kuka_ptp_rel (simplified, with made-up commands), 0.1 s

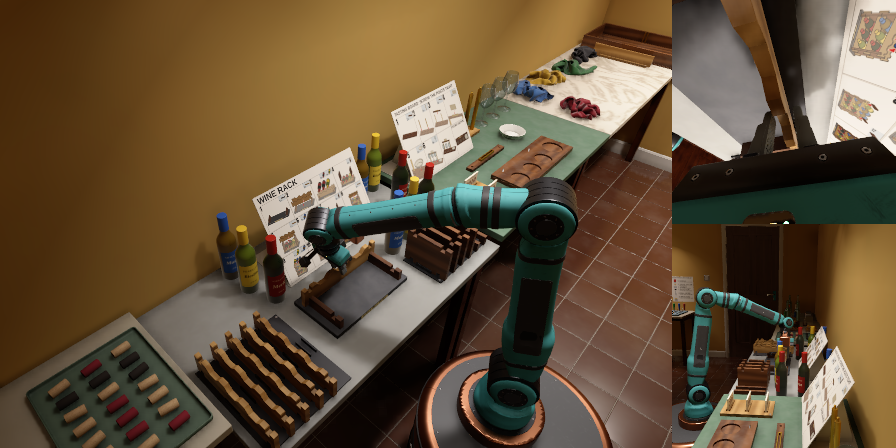R joints -29 3 112 -19 75 122, 585 216 68, 3 -34 -94, 100 8 0, 26. Base. Camera -162 917 1085, 57 -52 -64, -67 -74 1

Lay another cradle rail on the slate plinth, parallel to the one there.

PTP_REL {A1 -1.45, A2 -0.59, A3 -1.06, A4 -0.43, A5 0.69, A6 -2.79}
